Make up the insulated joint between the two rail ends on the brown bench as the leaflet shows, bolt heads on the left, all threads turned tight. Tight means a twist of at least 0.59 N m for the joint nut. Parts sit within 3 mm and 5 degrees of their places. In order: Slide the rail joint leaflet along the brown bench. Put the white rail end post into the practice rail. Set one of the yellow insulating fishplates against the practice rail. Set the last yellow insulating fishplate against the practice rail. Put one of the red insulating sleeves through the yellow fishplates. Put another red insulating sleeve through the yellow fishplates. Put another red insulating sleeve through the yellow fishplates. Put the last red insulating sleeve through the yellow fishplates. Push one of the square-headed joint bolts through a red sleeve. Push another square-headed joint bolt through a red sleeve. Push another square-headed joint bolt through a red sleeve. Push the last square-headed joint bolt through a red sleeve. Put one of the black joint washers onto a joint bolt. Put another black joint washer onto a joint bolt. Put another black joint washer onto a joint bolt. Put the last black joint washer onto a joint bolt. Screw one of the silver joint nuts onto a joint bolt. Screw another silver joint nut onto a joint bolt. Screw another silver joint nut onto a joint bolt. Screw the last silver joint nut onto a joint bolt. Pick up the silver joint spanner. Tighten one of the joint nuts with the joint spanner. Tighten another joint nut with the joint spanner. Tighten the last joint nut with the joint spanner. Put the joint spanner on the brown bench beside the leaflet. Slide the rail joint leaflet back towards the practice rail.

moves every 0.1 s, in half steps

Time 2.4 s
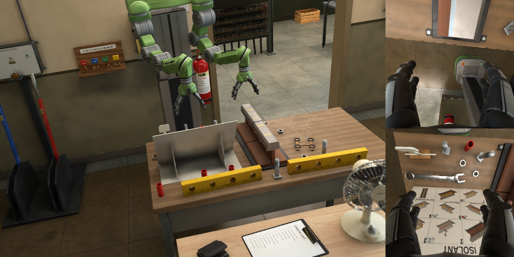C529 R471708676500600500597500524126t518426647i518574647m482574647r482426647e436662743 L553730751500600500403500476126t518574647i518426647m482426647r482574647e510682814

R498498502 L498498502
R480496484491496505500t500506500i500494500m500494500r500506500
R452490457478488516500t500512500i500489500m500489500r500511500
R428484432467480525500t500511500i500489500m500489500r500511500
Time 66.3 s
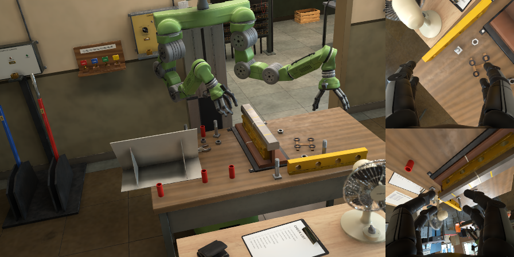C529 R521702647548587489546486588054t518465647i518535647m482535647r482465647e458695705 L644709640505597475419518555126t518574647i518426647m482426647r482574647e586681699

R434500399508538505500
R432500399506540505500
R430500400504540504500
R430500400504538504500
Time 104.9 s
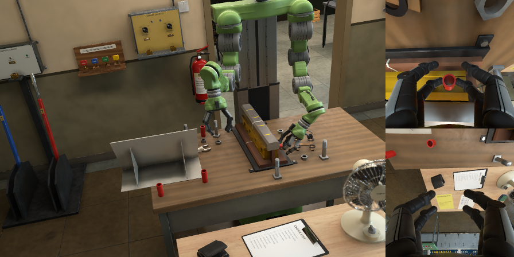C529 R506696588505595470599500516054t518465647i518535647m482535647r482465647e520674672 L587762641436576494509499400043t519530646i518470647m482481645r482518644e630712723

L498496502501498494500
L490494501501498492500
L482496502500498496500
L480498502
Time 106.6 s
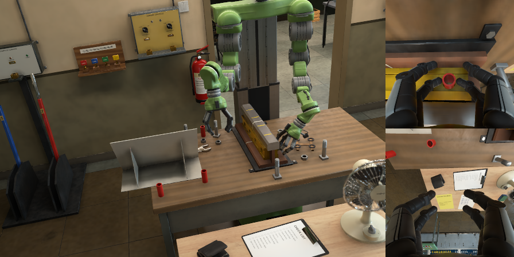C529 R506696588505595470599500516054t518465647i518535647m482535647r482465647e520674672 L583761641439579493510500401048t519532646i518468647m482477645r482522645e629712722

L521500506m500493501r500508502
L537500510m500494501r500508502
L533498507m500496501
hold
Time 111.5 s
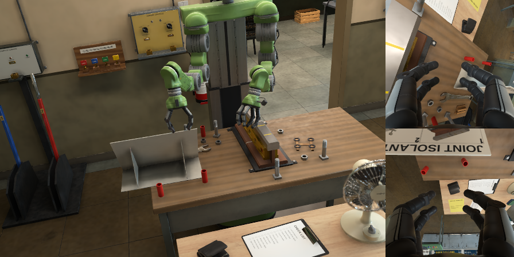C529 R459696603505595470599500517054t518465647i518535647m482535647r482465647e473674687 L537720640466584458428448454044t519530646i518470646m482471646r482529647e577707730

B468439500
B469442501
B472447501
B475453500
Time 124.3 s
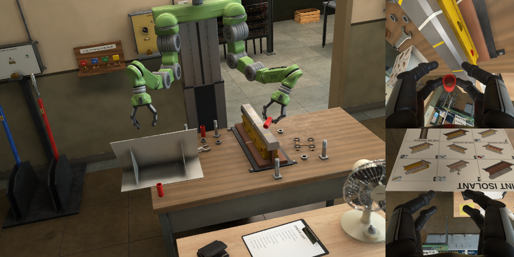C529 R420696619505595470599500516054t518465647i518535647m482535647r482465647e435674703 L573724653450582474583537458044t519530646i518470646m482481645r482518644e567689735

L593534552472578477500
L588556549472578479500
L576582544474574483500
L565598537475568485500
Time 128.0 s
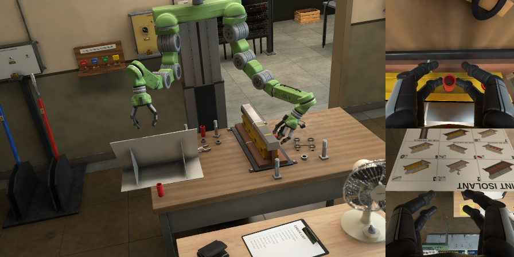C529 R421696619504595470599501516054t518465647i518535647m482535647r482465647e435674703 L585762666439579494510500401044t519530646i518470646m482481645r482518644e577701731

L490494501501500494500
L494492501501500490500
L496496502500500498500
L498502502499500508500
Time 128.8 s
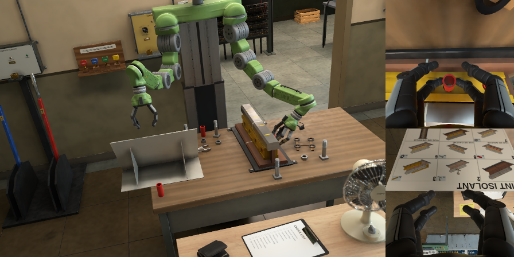C529 R421696619504595470599501516054t518465647i518535647m482535647r482465647e435674703 L584762666437577494510500400044t519530646i518470646m482481645r482518644e577701731

L498488502501500486500
L496488502501500486500
L496496502500500496500
L498504502499500508500
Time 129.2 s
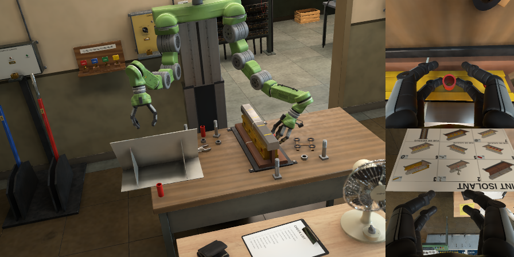C529 R420696619505595470599500516054t518465647i518535647m482535647r482465647e435674703 L583761666442581494510500400044t519530646i518470646m482481645r482518644e574702732

L500508502499500514500
L500506502499500514500
L498500502500500504500
L496494502499498494500
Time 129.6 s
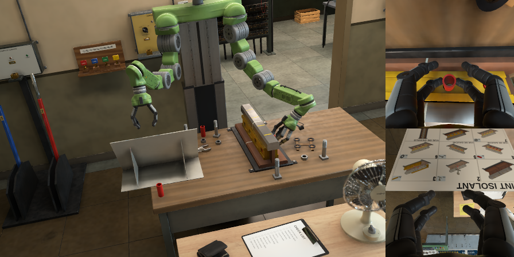C529 R421695619504595470599501516054t518465647i518535647m482535647r482465647e435674703 L583762666437577494510500400044t519530646i518470646m482481645r482518644e577701731

L488492503499498492500
L480494502500498496500
L476498502500498498500
L480500500500498500500
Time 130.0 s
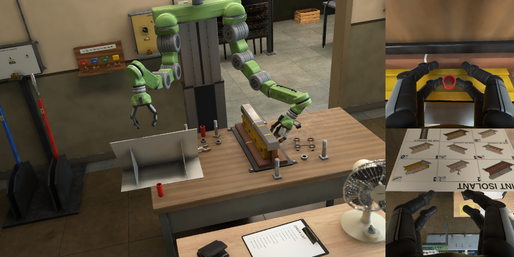C529 R420695619505595470599500516054t518465647i518535647m482535647r482465647e435674703 L580761666440579493511500401044t519530646i518470646m482481645r482518644e573703733

L486500503
hold
hold
L500498502
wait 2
Lm500509497r500491497
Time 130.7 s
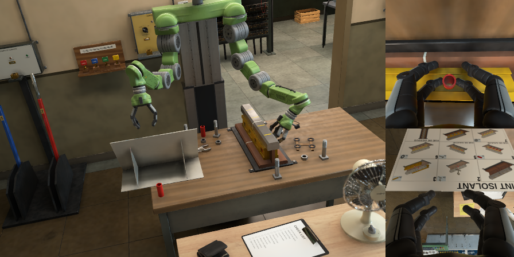C529 R421696619504595470599500516054t518465647i518535647m482535647r482465647e435674703 L578761666439579493511500401044t519530646i518470646m482481645r482518644e572703734

Lm500501500r500499500
Lt500501500i500499500m500499500r500501500
Lt500502500i500498500m500499500r500501500
Lt500503500i500497500m500498500r500502500
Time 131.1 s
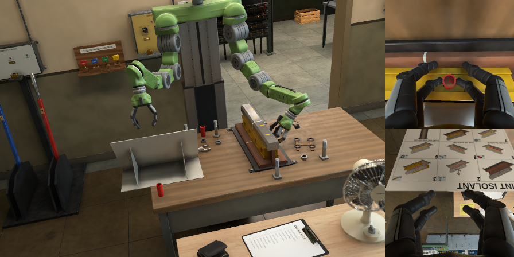C529 R421696619504595470599500516054t518465647i518535647m482535647r482465647e435674703 L578761666439579493511500401046t519531646i518469646m482479645r482520645e572703734

Lt500502500i500498500
Lt500499500i500501500
Lt500499500i500501500m500494501r500507501
L512500503m500492501r500508501
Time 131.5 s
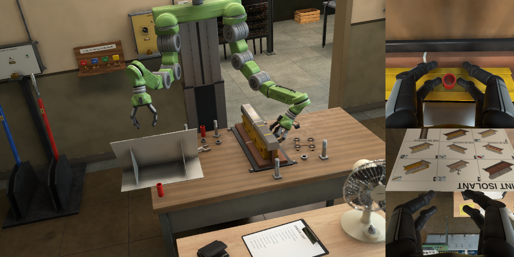C529 R421696619505595470599500516054t518465647i518535647m482535647r482465647e435674703 L578761666439579493511500401047t519531646i518469646m482475646r482524645e572703734

L531500507r500508501
L535498508r500505501
L521498506m500498500
L506498505
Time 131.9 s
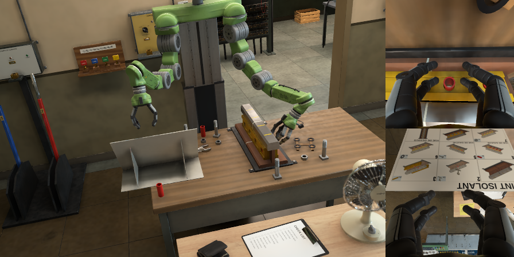C529 R421695619504595470599501516054t518465647i518535647m482535647r482465647e435674703 L584762667439579493511500401047t519531646i518469646m482470646r482531646e575702732

hold
hold
hold
L496496524501494494500r500501500
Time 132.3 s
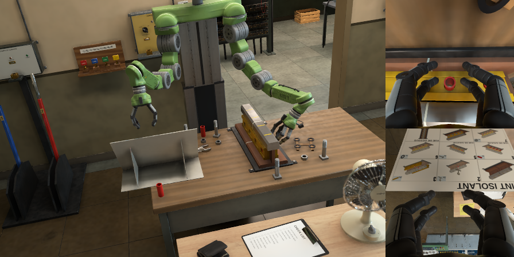C529 R420696619505595470599500516054t518465647i518535647m482535647r482465647e435674703 L584761667439579493512500401047t519531646i518469646m482469646r482531646e575702733

L492494541503488490500
L480494536503490492500
L473496513
L468498499
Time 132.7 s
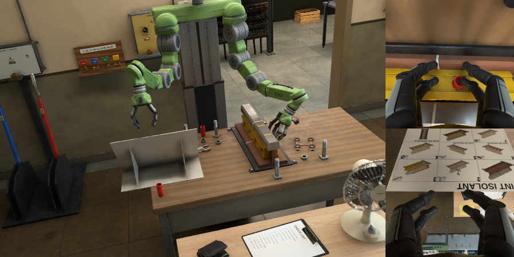C529 R420695620505595470599500516054t518465647i518535647m482535647r482465647e435674703 L580761672444582490517500402047t519531646i518469646m482469646r482531646e569706740

L472500495
L482500496
hold
Lm500499501
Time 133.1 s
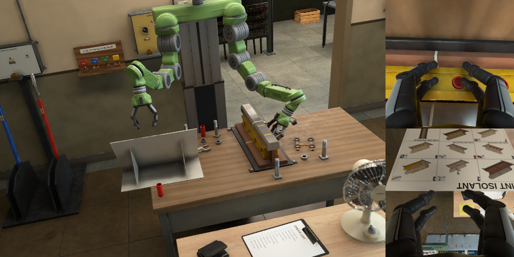C529 R421696619504595470599501516054t518465647i518535647m482535647r482465647e435674703 L577761671444582491517501401047t519531646i518469646m482469646r482531646e568706741

hold
hold
hold
L519484506498500500500t500499500i500501500m500501500r500499500
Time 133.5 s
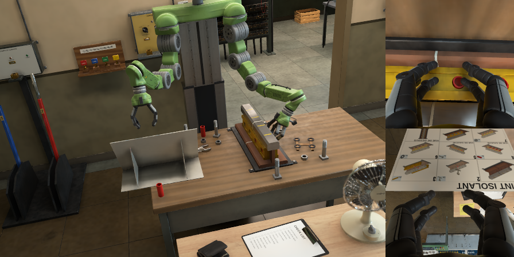C529 R421695619504595470599501516054t518465647i518535647m482535647r482465647e435674703 L577761672443582491517501401047t519531646i518469646m482469646r482531646e568706740

L537466510496502498500t500496499i500506499m500505499r500495499
L528430505484506494500t500491498i500513497m500513497r500487497
L497402494473514491500t500487497i500519495m500520495r500481495
L476386483463520484500t500503501i500496501m500496501r500504501
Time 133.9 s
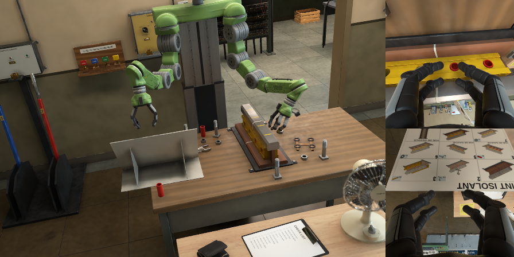C529 R421695619504595470599501516054t518465647i518535647m482535647r482465647e435674703 L581746671447583483510486401022t518521644i518483643m482483643r482517643e568704742

L462388478458522482500r500510503
L443404482454524479500i500488503
L426422493452526477500
L413450503454526475500
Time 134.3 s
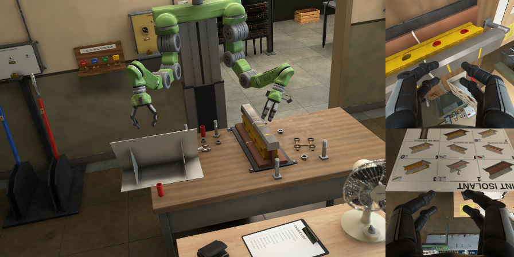C529 R420696619505595470599500516054t518465647i518535647m482535647r482465647e435674703 L569727667457583464489456411043t519530646i518471646m482471646r482529647e560705749

L404472510458522476500
L402492518466518476500
L401500522470512475500
L405504527476510476500
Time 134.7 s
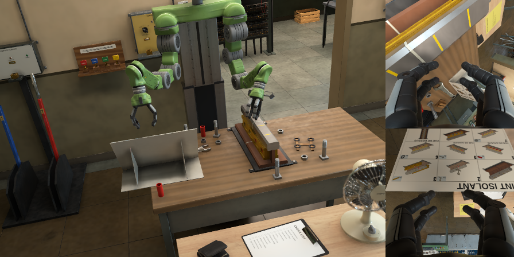C529 R420696619505595470599500516054t518465647i518535647m482535647r482465647e435674703 L549726670468580449470441425043t519530646i518470646m482471646r482529647e549713763

L406504533483510474500
L407502541487510473500
L409500547489512471500
L410500551489518469500
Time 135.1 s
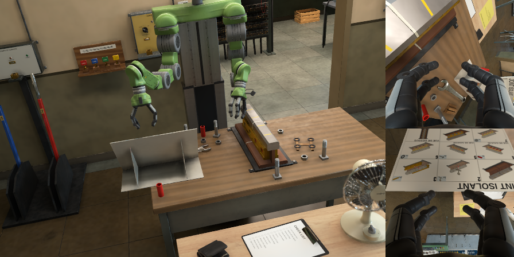C529 R420696619505595470599500516054t518465647i518535647m482535647r482465647e435674703 L531726678480580444452442434043t519530646i518470646m482471646r482529647e546715778

L412500555489522465500
L413498562486528462500
L413498564482534460500
L415498566480538458500
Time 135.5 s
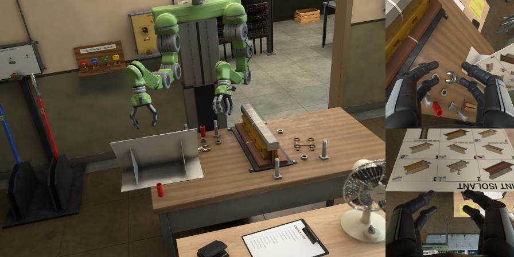C529 R420696619505595470599500516054t518465647i518535647m482535647r482465647e435674703 L513726690491578438426453452043t519530646i518470646m482471646r482529647e554715785

L415498566476540457500
L417506566474542457500
L419516566474544459500
L427532567474542459500
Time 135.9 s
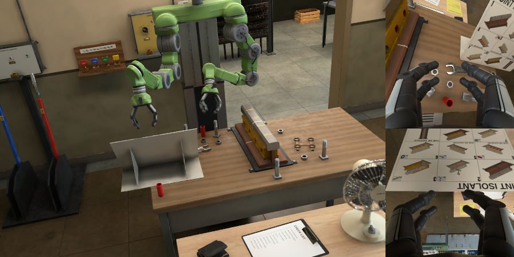C529 R420696619504595470599500516054t518465647i518535647m482535647r482465647e435674703 L496727703494568427405474484043t519530646i518470646m482471646r482529647e563715781

L433548564474538459500
L440566558478534462500
L447576551483528468500
L465576533490518481500
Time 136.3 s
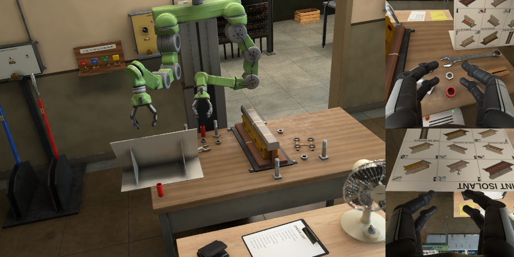C529 R420696619505595470599500516054t518465647i518535647m482535647r482465647e435674703 L484741713493558419400498507043t519530646i518470646m482471646r482529647e564717774

L482564516497508492500
L495538506
L500514504
L502502502
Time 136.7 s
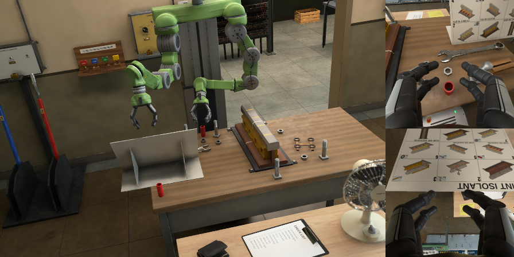C529 R420696619505595470599500516054t518465647i518535647m482535647r482465647e435674703 L483747714493557418400500509043t519530646i518470646m482471646r482529647e564718773

hold
hold
L502498502
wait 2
L501516506
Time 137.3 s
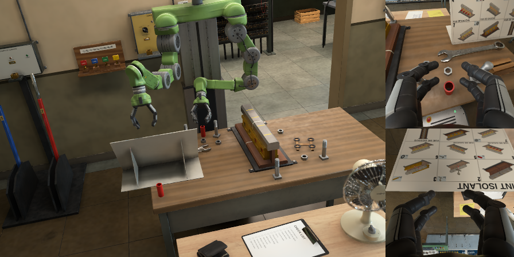C529 R420696619505595470599500516054t518465647i518535647m482535647r482465647e435674703 L483748714493558419400500509043t519530646i518470646m482471646r482529647e564718773

L501530508
L501536508
L501534506
L502530504
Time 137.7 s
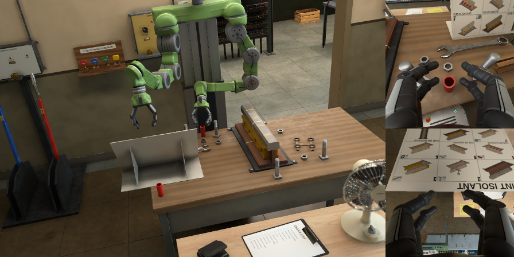C529 R420696619505595470599500516054t518465647i518535647m482535647r482465647e435674703 L483755715493557418400500509043t519530646i518470646m482471646r482529647e564718772

L502524502
hold
L502504502
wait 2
Lm500509502r500489501
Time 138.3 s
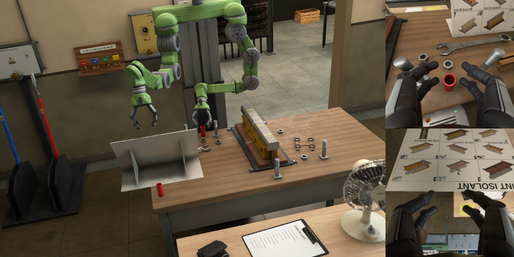C529 R420696619505595470599500516054t518465647i518535647m482535647r482465647e435674703 L483757715493558419400500509043t519530646i518470646m482471646r482529647e564718772

Lm500519495r500481494
Lm500519494r500481494
Lm500519493r500481493
Lm500518492r500482492
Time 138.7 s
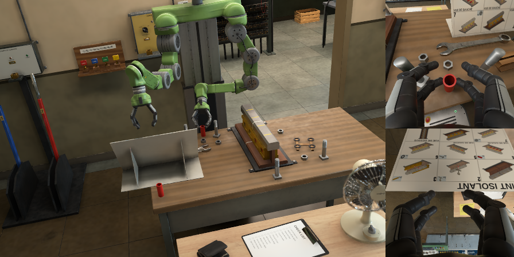C529 R420696619505595470599500516054t518465647i518535647m482535647r482465647e435674703 L483757715493558419400500509043t519530646i518470646m482481645r482519645e564718772

Lm500518492
hold
Lm500518493
hold
hold
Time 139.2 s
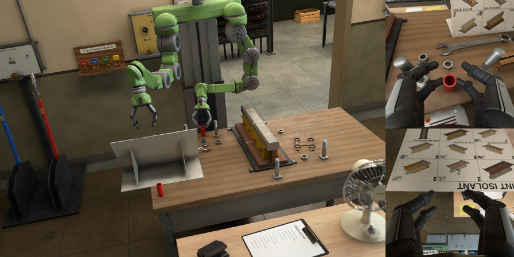C529 R420696619505595470599500516054t518465647i518535647m482535647r482465647e435674703 L483757715493558419400500509043t519530646i518470646m482481644r482519644e564718772

L504468500
L511434495500496502500
L527414475503486514500
L541412450507474527500
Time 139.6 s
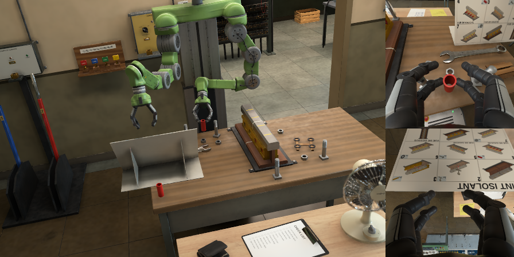C529 R420696619505595470599500516054t518465647i518535647m482535647r482465647e435674703 L486745712494559419400493503043t519530646i518470646m482481644r482519644e566717773

L553418431511464535500
L560424422512458539500
L567436416512454539500
L575446417512454539500
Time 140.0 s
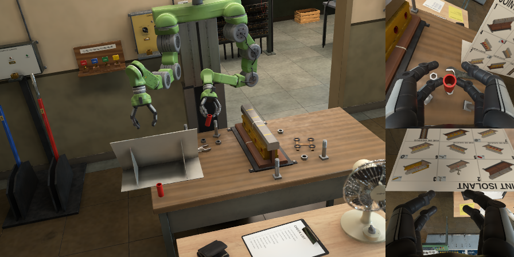C529 R420696619505595470599500516054t518465647i518535647m482535647r482465647e435674703 L499731695500565424409468473043t519530646i518470646m482481644r482519644e563716780

L585460418514454542500
L592474421514454544500
L598486423512454545500
L602494426510454545500
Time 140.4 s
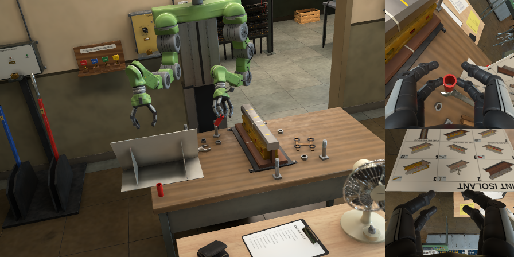C529 R420696619505595470599500516054t518465647i518535647m482535647r482465647e435674703 L518726679501573431436448444043t519530646i518470646m482481644r482519644e553716782

L604498428507456547500
L603500432507460547500
L602500442506468543500
L601500454506478539500
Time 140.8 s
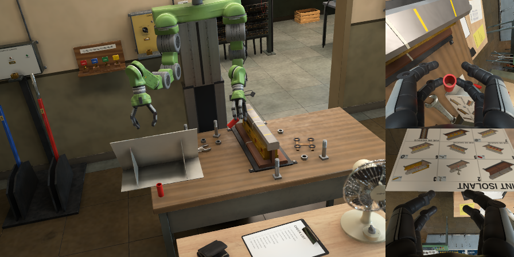C529 R420696619505595470599500516054t518465647i518535647m482535647r482465647e435674703 L538726666494576435470436429043t519530646i518470646m482481644r482519644e546715776

L600500470507490533500
L598496484509502527500
L595496499516510522500
L593496511520516518500
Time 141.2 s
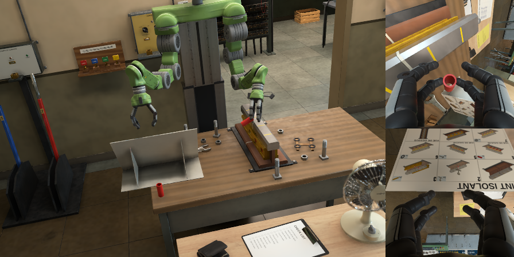C529 R420696619505595470599500516054t518465647i518535647m482535647r482465647e435674703 L557726664478579442481438424043t519530646i518470646m482481644r482519644e548714765

L594496526527520515500
L597496538531520513500
L596496548539512516500
L595502556545502517500e562450448
